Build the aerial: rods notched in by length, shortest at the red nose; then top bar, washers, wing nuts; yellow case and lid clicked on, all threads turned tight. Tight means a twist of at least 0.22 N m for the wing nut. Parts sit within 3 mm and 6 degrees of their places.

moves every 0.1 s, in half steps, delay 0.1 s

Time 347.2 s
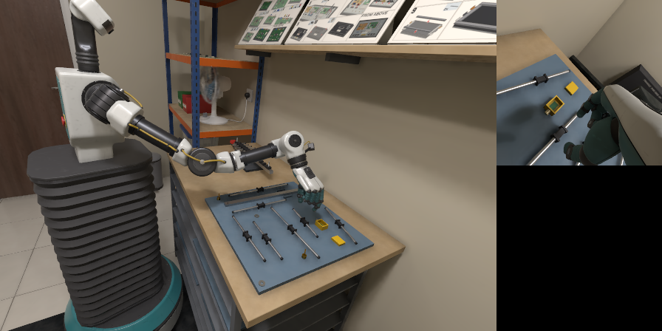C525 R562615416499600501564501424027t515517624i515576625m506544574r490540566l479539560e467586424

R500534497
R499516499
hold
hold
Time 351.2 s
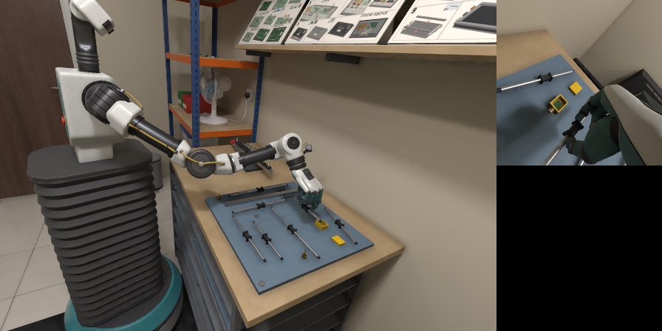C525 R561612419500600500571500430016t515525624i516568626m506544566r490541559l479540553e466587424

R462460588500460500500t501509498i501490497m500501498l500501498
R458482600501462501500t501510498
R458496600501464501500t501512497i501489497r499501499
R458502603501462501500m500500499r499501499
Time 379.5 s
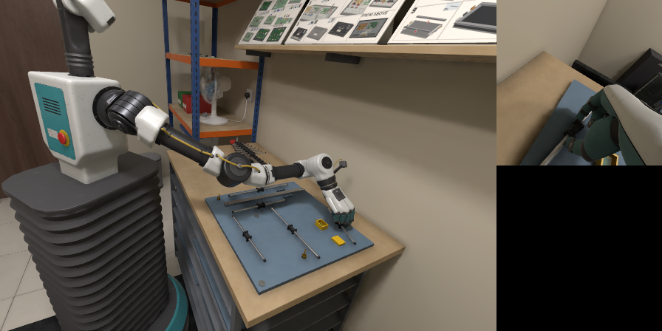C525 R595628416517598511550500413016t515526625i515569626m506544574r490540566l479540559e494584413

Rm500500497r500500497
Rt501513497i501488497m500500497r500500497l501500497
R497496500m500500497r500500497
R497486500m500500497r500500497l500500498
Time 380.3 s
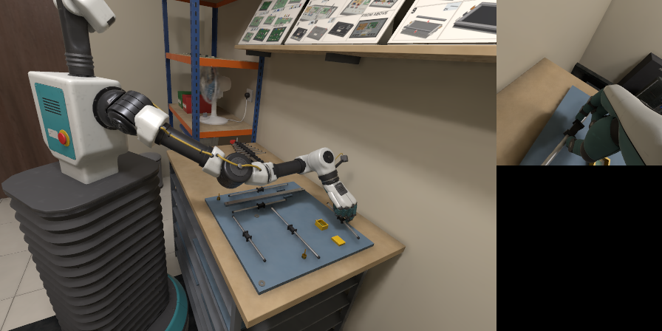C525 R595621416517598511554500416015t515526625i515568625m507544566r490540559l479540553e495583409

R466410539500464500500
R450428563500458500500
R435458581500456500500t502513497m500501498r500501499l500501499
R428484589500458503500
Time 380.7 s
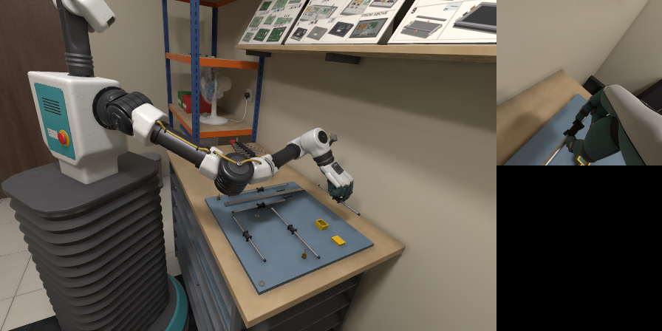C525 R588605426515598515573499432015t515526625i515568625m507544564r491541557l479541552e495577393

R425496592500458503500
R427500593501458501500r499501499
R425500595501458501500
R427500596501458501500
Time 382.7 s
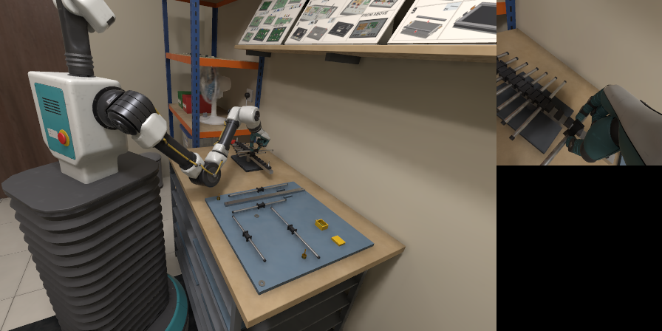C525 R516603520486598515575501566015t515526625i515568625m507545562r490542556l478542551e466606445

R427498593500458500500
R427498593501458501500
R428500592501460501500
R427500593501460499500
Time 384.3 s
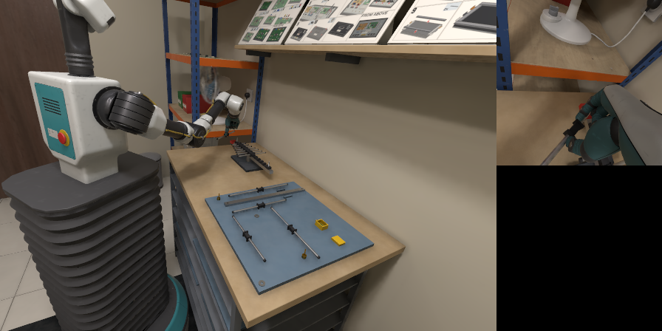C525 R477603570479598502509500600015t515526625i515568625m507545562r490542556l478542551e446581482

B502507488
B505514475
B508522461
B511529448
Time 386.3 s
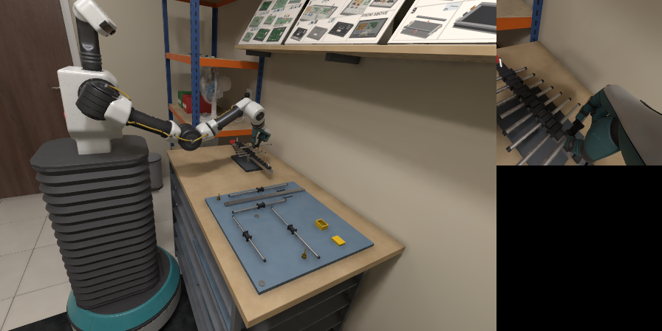C525 R519603533484598514565500576015t515526625i515568625m507545562r490542556l478542551e442583477

R497504500
R497520497
R497538494
R497548494
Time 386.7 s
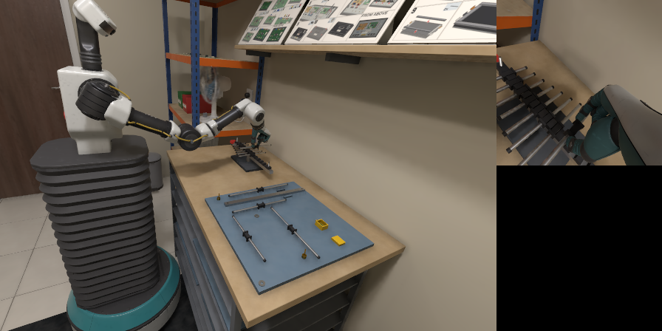C525 R518605534484598513565500576015t515526625i515568625m507545562r490542556l478542551e442583477

R497544494
R498528496
hold
hold
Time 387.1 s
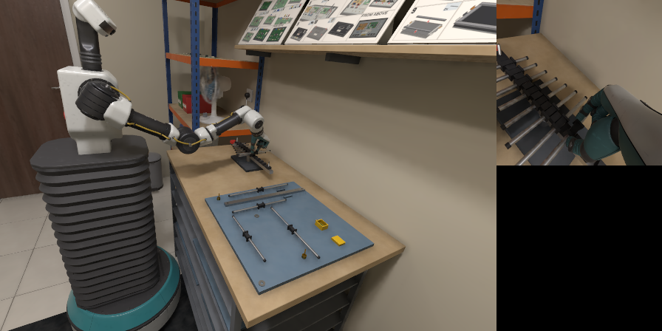C525 R518612534484598513565500576015t515526625i515568625m507545562r490542556l478542551e441586477

hold
R496500496
R496500496500502500500
R497504492501504499500
R497506489
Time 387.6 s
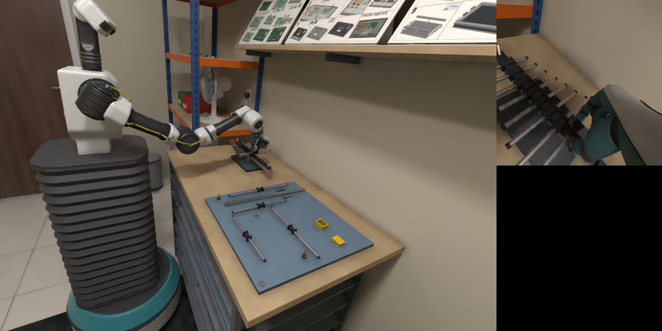C525 R518612534484598513566500575015t515526625i515568625m507545562r490542556l478542551e440586477

R497510489501502499500
R498510493
R498514496
R498514496
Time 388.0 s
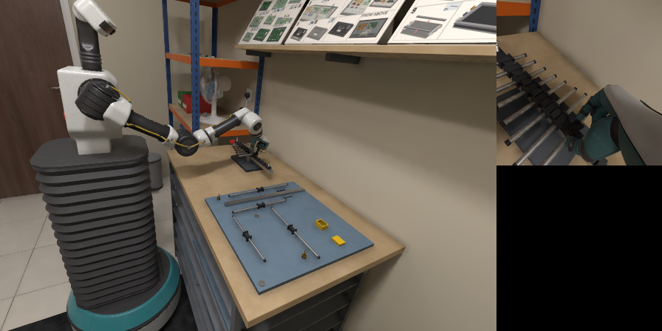C525 R518614532485598514567499574015t515526625i515568625m507545562r490542556l478542551e439588476

R497514497
R497512497
R497512497
R498510496
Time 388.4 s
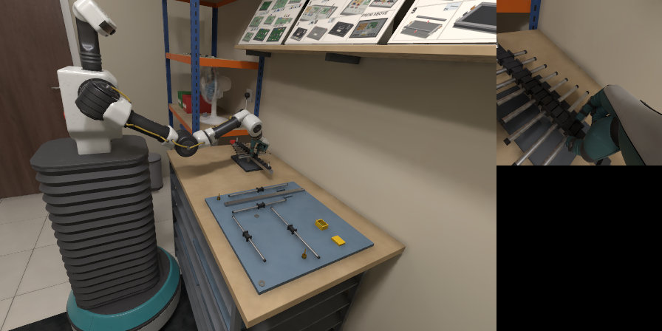C525 R518617533485598514567499575015t515527625i515568625m507545562r490542556l478542551e439589476

hold
hold
Rt500508498i501492498
R498500496t500501500i500499500
Rt500498500i500502500
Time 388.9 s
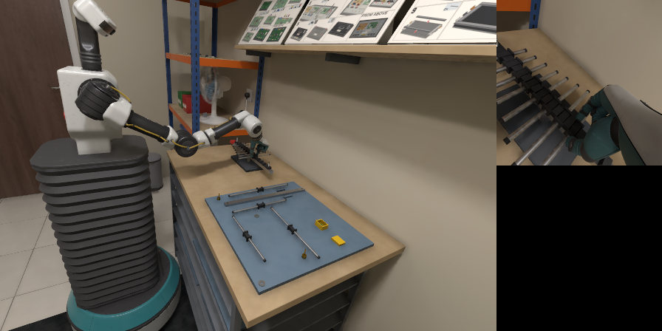C525 R518617533485598514567499575015t515526625i515569625m507545562r490542556l478542551e439589475

Rt500496500i500504500
Rt500491500i500507500m500500502r500499501l500499501
Ri500507500m500499506r500497503l500499504
Rt500495500i500503500m500498507r500499506l500499503
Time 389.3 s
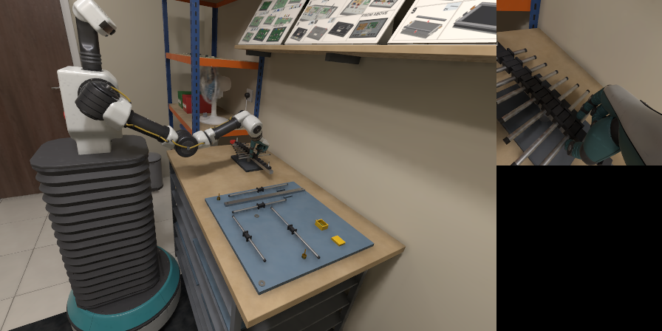C525 R518617532485598514567499575025t515520625i515575626m507545564r490541557l478541552e439589475

Rt500499500m500499507r500500505l501499505
Rm500500506r500499503l501499504
R498500493r500500502l501499504
R497500492r500500502l500500502
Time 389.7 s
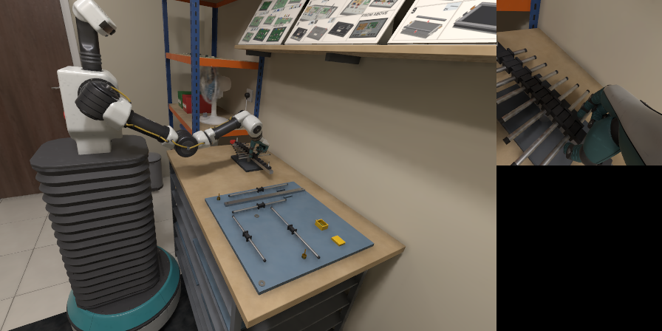C525 R518617532485598514567499575028t515517625i515576626m507543573r490540563l479539557e439589475

Rr500500502
Rr500500502l500500501
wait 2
R498486490500502500500
R496472480500504500500
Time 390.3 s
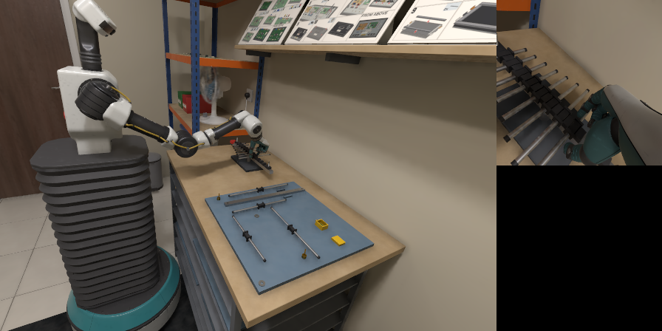C525 R518617532485598514567499575028t515517625i515576626m507543574r490540566l478539560e439590475

R496462452499514499500
R492464424497524500500
R491470404496534502500
R491476396496536502500
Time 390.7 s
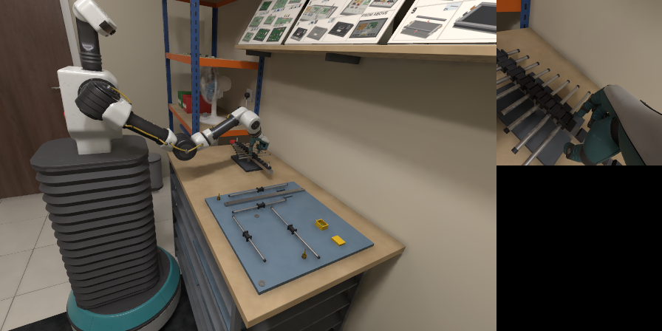C525 R517611524487598514573499568028t515517625i515576626m507543574r490540566l478539560e438593472

R491480393494536500500
R492480391494538500500
R491482398493536502500
R491484407494532503500
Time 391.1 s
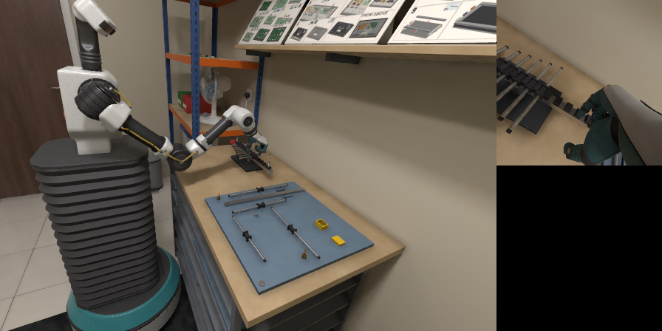C525 R516606503491599514588501547028t515517625i515576626m507543574r490540566l478539560e435601463

R495488427496524502500
R497494448497516500500
R498498473
hold
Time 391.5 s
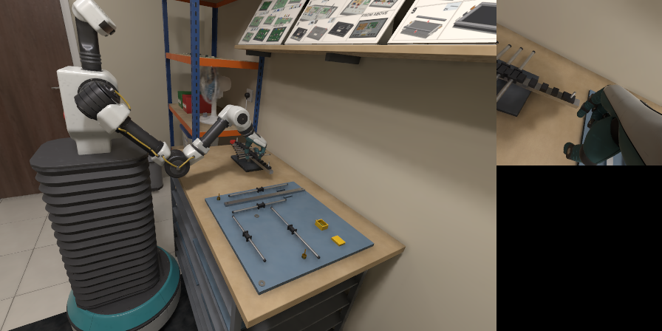C525 R515603489493599513595503531028t515517625i515576626m507543574r490540566l478539560e435604456

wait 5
R500502497
hold
hold
hold
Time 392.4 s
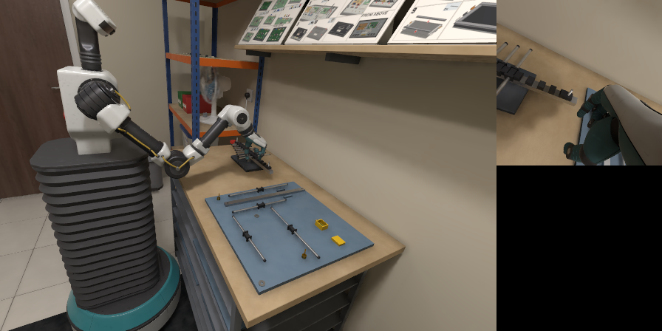C525 R515603488493599512595503530028t515517625i515576626m507543574r490540566l478539560e435604455

B500497500
B500489499
B499480499
R502504489501502501500 B499479499
B500488500
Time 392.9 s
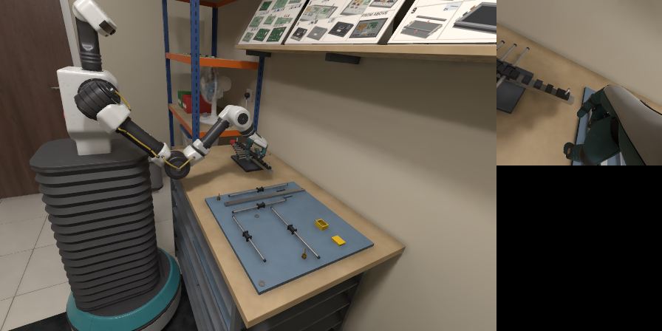C525 R516603485493599512595503530028t515517625i515576626m507543574r490540566l478539560e437604451

hold
R495500512
hold
hold
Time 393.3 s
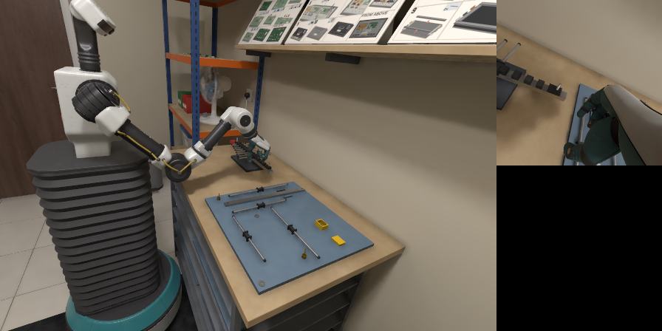C525 R517603482493599512595503529028t515517625i515576626m507543574r490540566l478539560e438604449

hold
hold
hold
hold
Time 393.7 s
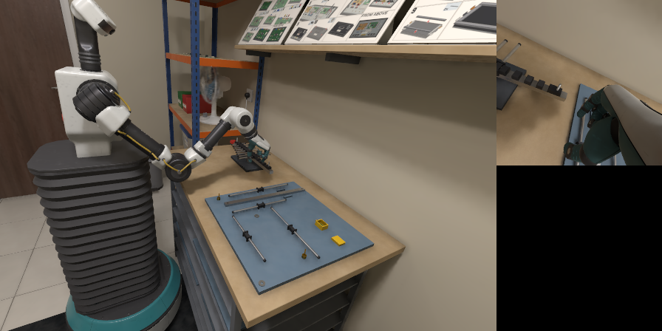C525 R518603481493599512596503529028t515517625i515576626m507543574r490540566l478539560e439604448

hold
hold
R499504477500504500500
R500506459500510500500
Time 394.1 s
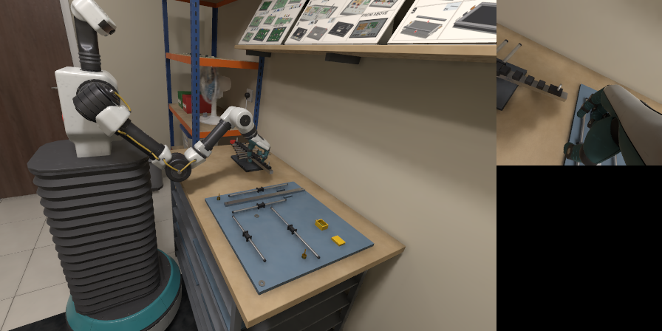C525 R518603481493599512596503529028t515517625i515576626m507543574r490540566l478539560e439604449

R502510431497520500500
R504512411497528500500
R503516394494534500500
R503516388494534500500
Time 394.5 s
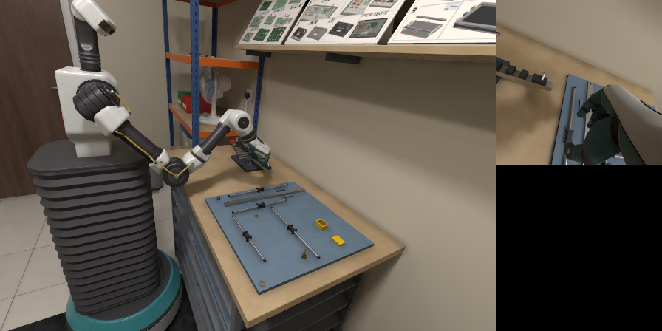C525 R518604470494599511598504517028t515517625i515576626m507543574r490540566l478539560e438607440

R500516388494536500500
R499518387496536499500
R495518388496536499500
R492518386494536500500
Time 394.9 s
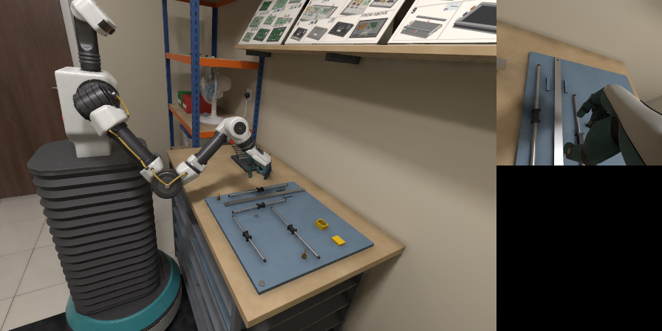C525 R518607448497600509600504492028t515517625i515576626m507543574r490540566l478539560e436609421

R489518386494536500500
R485520387494536500500
R483520389494536500500
R481522389494538500500
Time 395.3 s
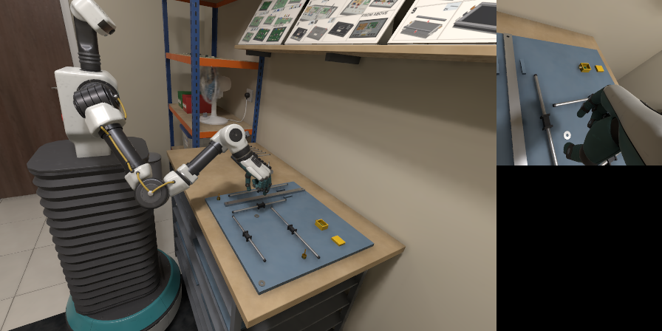C525 R516610426499600506595503468028t515517625i515576626m507543574r490540566l478539560e431606400

R479524390494538500500
R477524396494538500500
R477526402494538500500
R479528414496534499500
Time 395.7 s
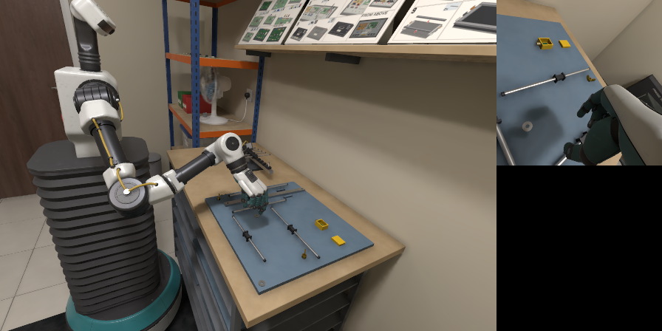C525 R513615405500600502583501444028t515517625i515576626m507543574r490540566l478539560e425595378

R484530438497524500500
R489528465500514500500
R492520485500506500500
hold
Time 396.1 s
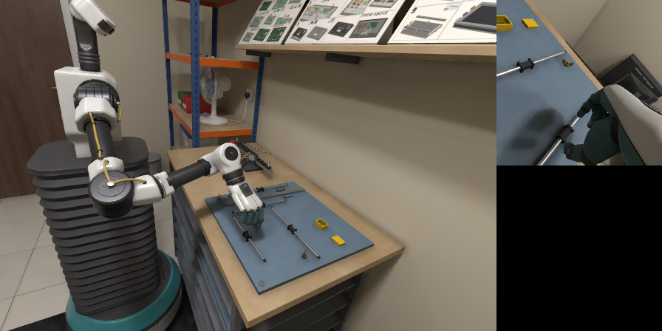C525 R510620393500600500571500430028t515517625i515576626m507543574r490540566l478539560e421588370

R497502494
hold
hold
R498518493
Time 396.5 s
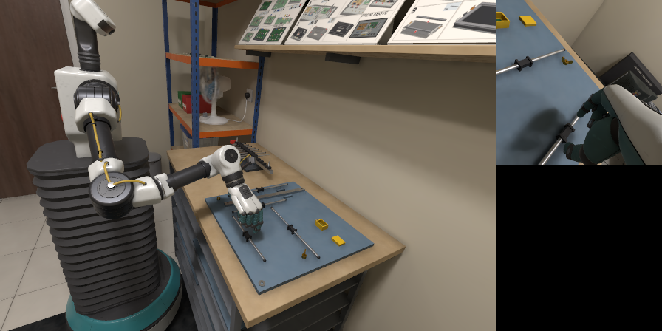C525 R510621393500600500571500429028t515517625i515576626m507543574r490540566l478539560e421589370

R498536493501498501500
R497542494
R497532494
R497518494
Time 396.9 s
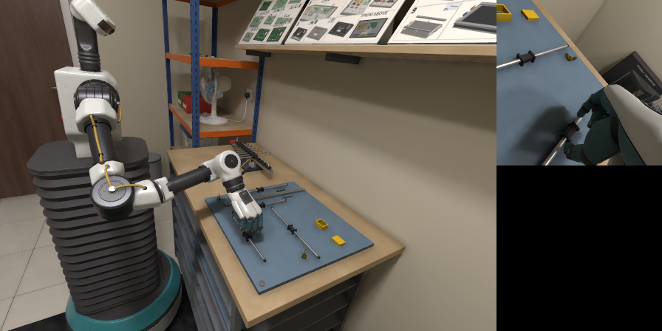C525 R510626393499600500571501430028t515517625i515576626m507543574r490540566l478539560e420593372

hold
R498502496
hold
hold
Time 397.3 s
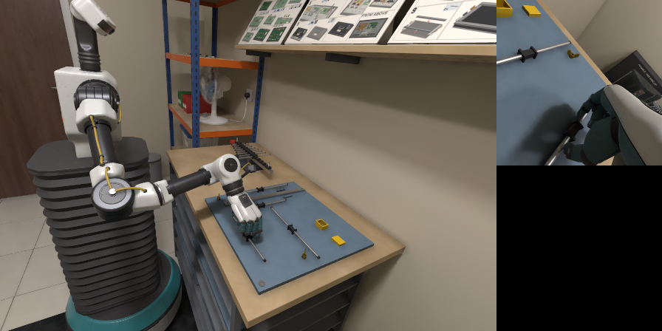C525 R510628393500600500571500430028t515517625i515576626m507543574r490540566l478539560e419595373

R497502494t500506500i500494500
R497504494
Rt500506500i500494500
Rt500506500i500494500
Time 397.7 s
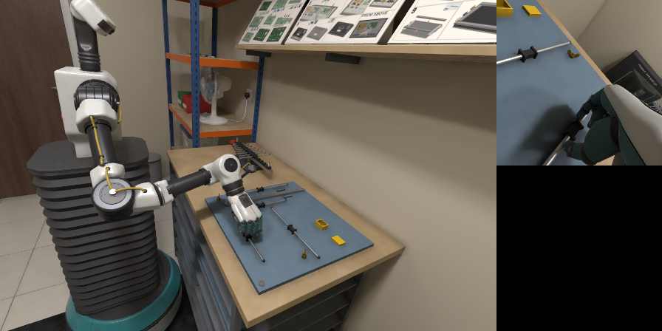C525 R510628393500600500571500430021t515521625i515572626m507543574r490540566l478539560e419595374

Rt500505500i500494500
Rt500502499i500498499
Rt500506498i501494498l501500499
Rt501510497i502490497m500500497r500501498l501500497
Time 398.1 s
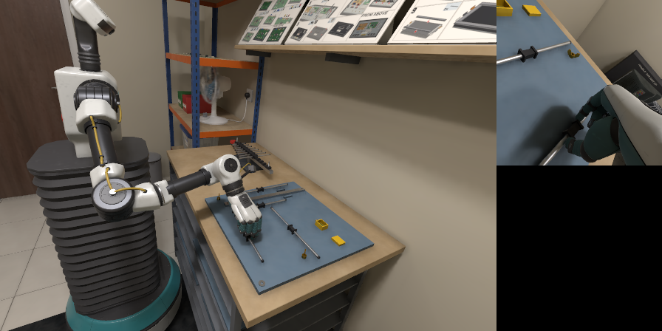C525 R510628393500600500571500430017t515524625i515569626m507543574r490540566l478539560e419595374

Rt501513497i502488497r500500497
Rt501508498i501492498m500500497r500500497l501500497
Rt500505499i500495499m500500497r500500497l500500498
R497496494m500500497r500500497l500500498
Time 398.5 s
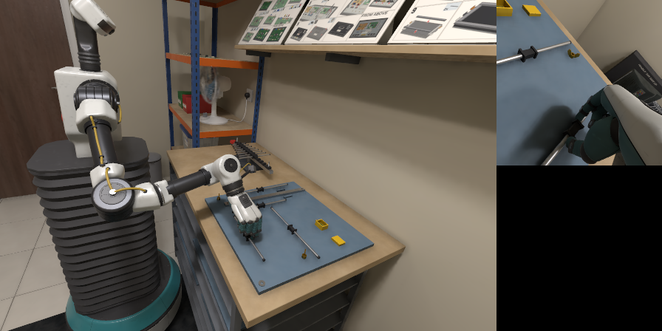C525 R510629393500600500571500430015t515526624i516568625m507544571r490540563l479539557e419595374

R497488494t501505499m500500497r500501498l500501498
R497472494500498500500
R497456494500494500500
R497434497500488500500
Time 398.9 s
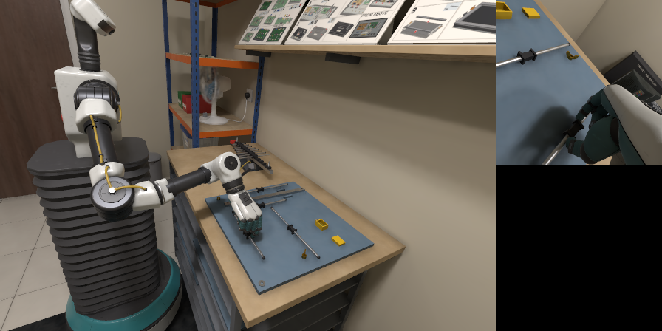C525 R510626393500600500572500430016t515525624i515568625m507544567r490540560l479540554e420593372

R497412506500482500500
R501414523500478500500t501506499i501494499r500501499
R507440539500480500500t501507499i501493499m500501499
R512464555501480501500t501508498i501492498m500501498r500501498l500501499
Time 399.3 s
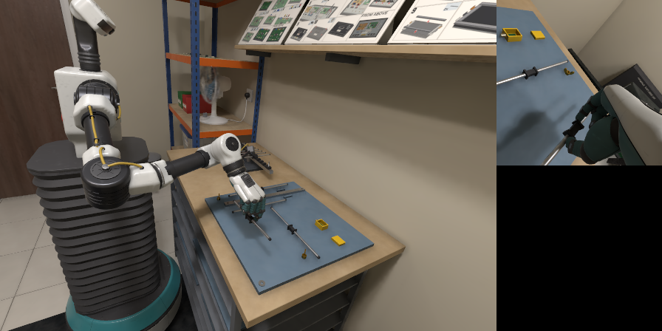C525 R511610396500600499579500438016t515525624i515568625m507544567r490541560l479540554e424576364

R517480573501480501500t501507499i501493499
R520490593500476500500t501508498i501492498l500501499
R521500607501470499500t501509498i501491498m500500498r499501498l500500499
R519502608500466500500t501510498i501490498l500500498
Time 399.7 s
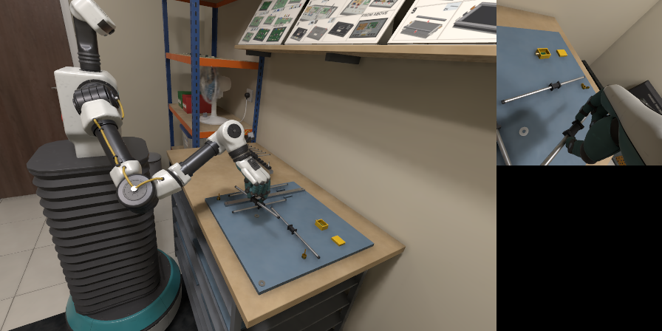C525 R515604411499600500587501451016t515525624i515568625m507545565r490542558l478541553e432598388

R518502604500464500500t501509498i501491498
R516504603500462500500t500506499i500495499
R515504601501460499500t500505499m500500502r500500501l501500501
R513502603501460499500r500499502l501499502
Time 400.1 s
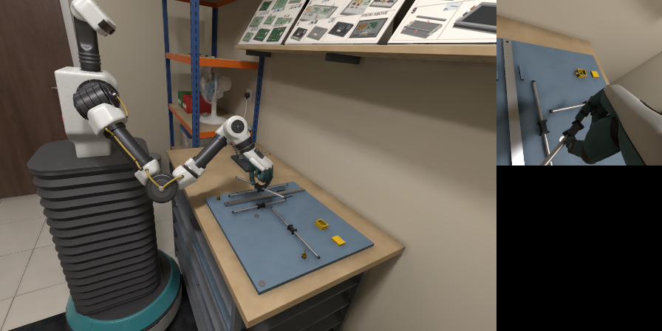C525 R519604434499600500597501474016t515525624i515568625m507545563r490543556l478541551e437607415

R512502604501460499500t501505499i501495499m500500502
R512502607500460500500m500500502
R509502607500460500500
R507502610501460499500
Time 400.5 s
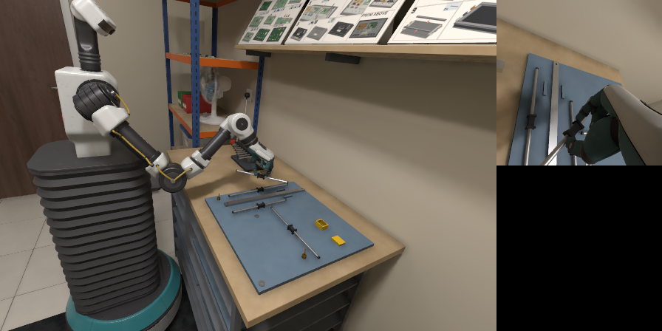C525 R522604455499600500600501502016t515525624i515568625m507544566r490542558l479540553e439607435

R505502609501460499500i501494499r500500501l500500501
R504502610501460499500
R502502609501462499500t500505499i500495499
R498502610501462499500t500506499i500494499
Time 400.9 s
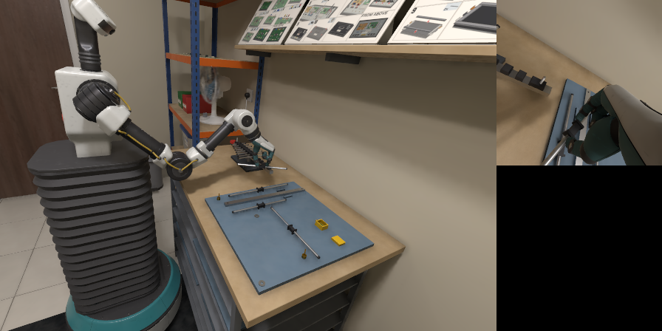C525 R524604478499600499596501530016t515525624i515568625m507544567r490542559l478540554e439603451

R494500609501464499500
R492500611500464500500t501505499i501495499
R491502609501464501500t501506499i501494499
R491504609503464500500t501505499
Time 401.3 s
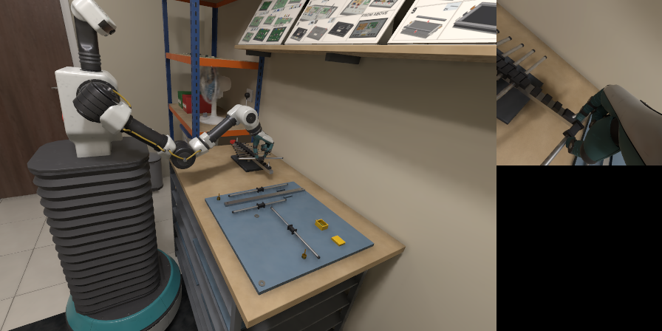C525 R523605501499600499585501553016t515525624i515568626m507544567r490542559l478540554e439596465

R489514599501466499500t501506499r500500499
R490528589501470499500t501508499i501492498m500500499l501501499
R494536560501478499500i501491498m500500498r500501498l501501498
R497536527503488500500t500510498i501490497m500500497r500501498l500501498
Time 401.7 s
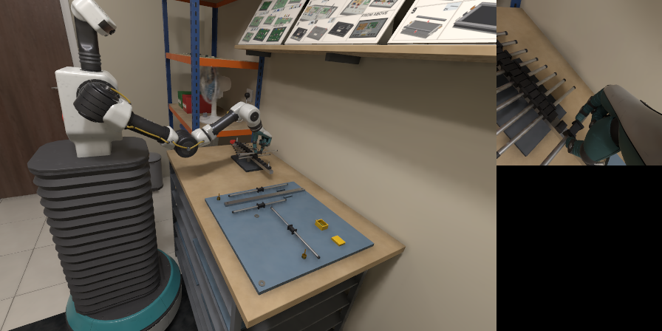C525 R522607523499600499569501572016t515525624i515568626m507544566r490542559l478541554e439588474

R499526501t501511497i502489497r500501498
R498514493500498500500t500508498i501493498
Rt501505499i501496499m500500501r500500501
Rl501499501
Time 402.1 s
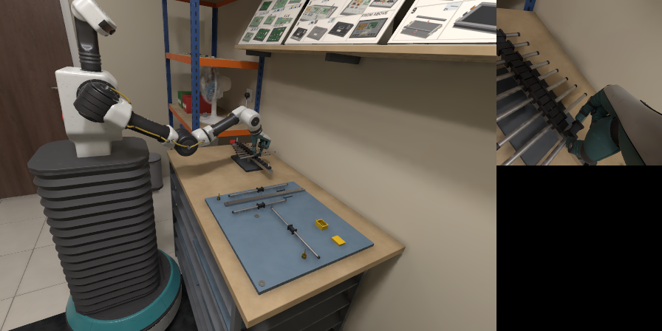C525 R522612527500600499565501576016t515525624i515568625m507544564r490543557l478542552e439588475

Rm500500502r500499502l501499502
R498500496503502500500t500505499
R497502497506504503500
R497506497506506505500
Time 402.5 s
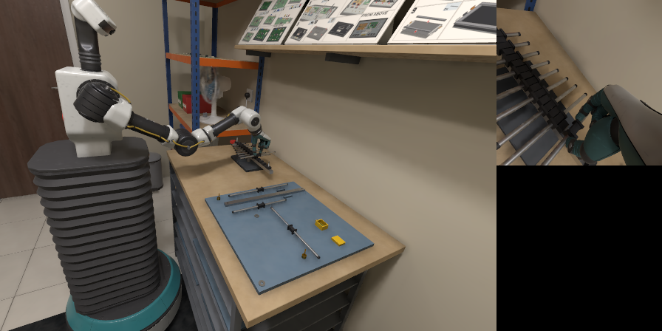C525 R522612527500600500565500576016t515525624i515568625m507544566r490542559l479541553e438588475

R497510497
R498512496501502501500
R498514496
R498514496
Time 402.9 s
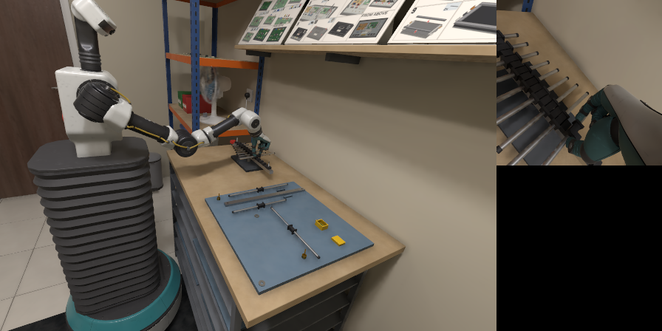C525 R521614527497600502567500574016t515525624i515568625m507544566r490542559l479541553e438589474

R498512496
R498512496
R498512496
R497510497
